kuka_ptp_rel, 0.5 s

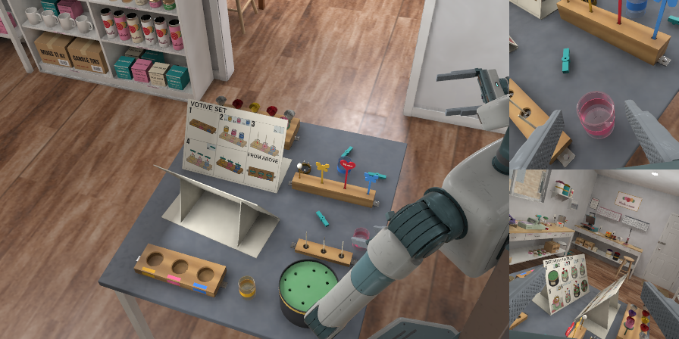R joints 2 36 32 142 -77 68 -30, 439 -245 513, 53 84 -8, 84 -51 18, 128. L joints 11 30 -80 134 -28 -95 -107, 368 82 92, 71 -5 -71, -7 -100 0, 82. Torso joints 920. Base. Camera -363 887 1634, 59 -31 -75, -53 -84 -6

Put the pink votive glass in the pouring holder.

R: PTP_REL {A1 -0.04, A2 0.00, A3 0.06, A4 0.06, A5 0.03, A6 0.00, A7 0.01}
L: PTP_REL {A1 1.21, A2 -0.35, A3 1.13, A4 -7.11, A5 2.35, A6 6.01, A7 2.28}
L: GRIP(73.9)
